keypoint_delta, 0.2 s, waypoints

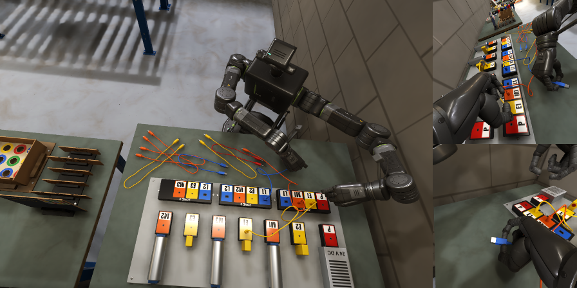R 450 870 388, 41 86 29, 58 0 -82, 2, tips 17 34 107, 24 57 109, 7 45 62, -10 42 56, -22 42 51. L 500 757 222, -5 97 26, 98 0 20, 12, tips 18 -28 106, 17 -66 108, 6 -43 74, -10 -40 66, -21 -39 59. Base. Camera 1742, 7 88 47, 100 -8 0

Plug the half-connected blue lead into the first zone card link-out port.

R501500500502500497497500504t501512493i497488492m500499500r500500500l501499501 L501500500504500502495500500t500500500i500500500m500500500r500500499l501500500 B502499503
